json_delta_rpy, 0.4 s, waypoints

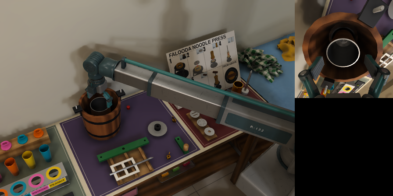R 797 380 186, 0 0 -100, -95 -32 0, 96. Base. Camera -62 837 1234, 52 -44 -73, -64 -77 1

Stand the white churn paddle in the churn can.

{"arm": {"position": {"x": -68.6, "y": -10.5, "z": 30.5}, "rotation": {"roll": 0.0, "pitch": 0.0, "yaw": -6.7}, "grip": 0.52}}
